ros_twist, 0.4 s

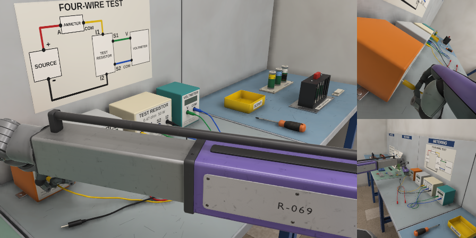R 791 -140 49, 15 -6 -99, -40 -91 0, 0, tips 17 41 104, 20 54 102, 7 33 79, -8 29 72, -16 30 63. Base. Camera 304 426 532, 26 -88 -40, -96 -28 0

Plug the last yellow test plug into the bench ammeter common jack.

twist: {linear: {x: 0.019, y: -0.006, z: 0.003}, angular: {x: 0.00, y: 0.00, z: 0.00}}
gripper: {position: 0.000}
thumb: {thumb_x: -0.001, thumb_y: 0.003, thumb_z: -0.003}
index: {index_x: -0.001, index_y: -0.002, index_z: -0.001}
middle: {middle_x: 0.000, middle_y: -0.003, middle_z: -0.012}
ring: {ring_x: 0.001, ring_y: -0.003, ring_z: -0.011}
little: {little_x: 0.000, little_y: 0.002, little_z: -0.007}
cmd_vel: {linear: {x: -0.001, y: 0.000}, angular: {z: 0.000}}
